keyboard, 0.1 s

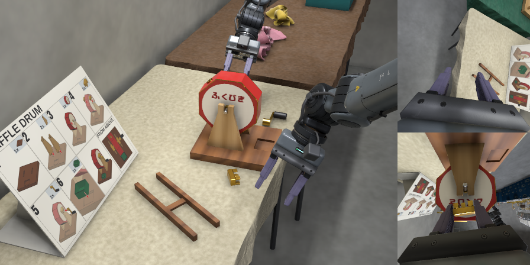R 103 613 1250, -27 50 -82, 96 14 -23, 47. L 156 640 766, -45 87 -19, -85 -35 39, 58. Base. Camera 814, 0 54 84, 100 0 0

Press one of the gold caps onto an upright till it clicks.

R> f1 s1 k1 e1 l2 x10
